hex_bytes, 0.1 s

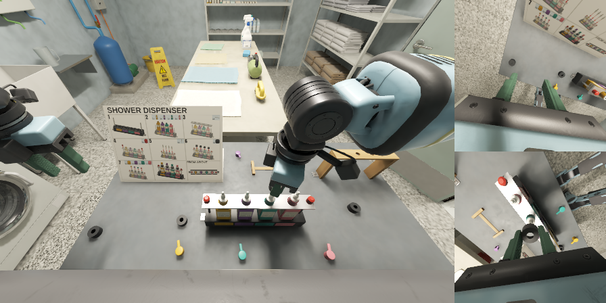R 120 327 185, 1 100 0, -38 1 -93, 33. L -357 278 198, 1 100 1, 99 -1 15, 52. Base. Head 0 48. Camera 1332, 0 74 67, 100 0 0

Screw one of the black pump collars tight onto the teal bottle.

80180581F7F98057F7FF8800800800800800800869800800800800800
